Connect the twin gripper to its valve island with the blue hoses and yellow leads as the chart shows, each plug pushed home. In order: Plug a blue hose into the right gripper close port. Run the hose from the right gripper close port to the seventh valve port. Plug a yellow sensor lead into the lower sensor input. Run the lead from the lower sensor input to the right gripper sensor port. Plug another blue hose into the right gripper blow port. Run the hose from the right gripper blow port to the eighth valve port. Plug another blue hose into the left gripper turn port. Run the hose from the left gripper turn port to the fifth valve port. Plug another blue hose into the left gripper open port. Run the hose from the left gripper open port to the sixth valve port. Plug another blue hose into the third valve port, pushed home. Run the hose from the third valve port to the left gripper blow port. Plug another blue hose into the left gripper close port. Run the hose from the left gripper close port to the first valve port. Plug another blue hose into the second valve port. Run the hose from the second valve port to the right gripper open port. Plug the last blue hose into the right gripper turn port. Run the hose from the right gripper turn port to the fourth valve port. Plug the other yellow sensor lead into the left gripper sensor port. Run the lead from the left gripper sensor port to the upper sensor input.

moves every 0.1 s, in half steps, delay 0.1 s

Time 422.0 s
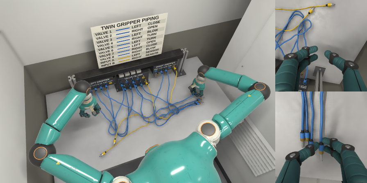C555 R602771437509599506445500584006t500488645i512510647m488512647e650693384 L442735374500600500415500447015t500517646i512484646m488485647e415688306

R416452496521470471500
R405464494517464478500
R404468492517460483500
R405468491517458486500
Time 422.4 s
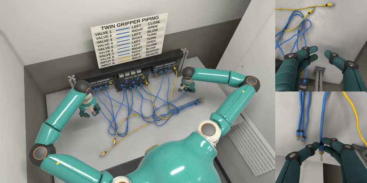C555 R584760437524594525427500569006t500488645i512510647m488512647e641693394 L442735374500600500415500447015t500517646i512484646m488485647e415688306

R404468490518456487500e434492549
R403468491519454489500
R405470491517452493500
R405476491509450496500
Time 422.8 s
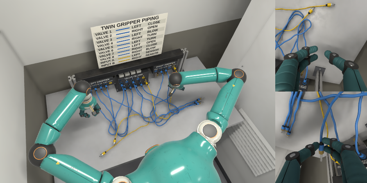C555 R561752435519586548407500537006t500488645i512510647m488512647e624692406 L442735374500600500415500447015t500517646i512484646m488485647e415688306

R404480492504450499500
R402486493500450500500
R403494495500450500500e454492518
R402500496498450501500
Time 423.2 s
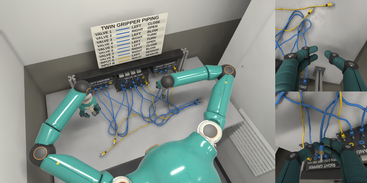C555 R539749433501585553400501500006t500488645i512510647m488512647e613691412 L442735374500600500415500447015t500517646i512484646m488485647e415688306

R401506495498452501500
R402508496500456503500
R403510498501458502500
R401510499500460500500
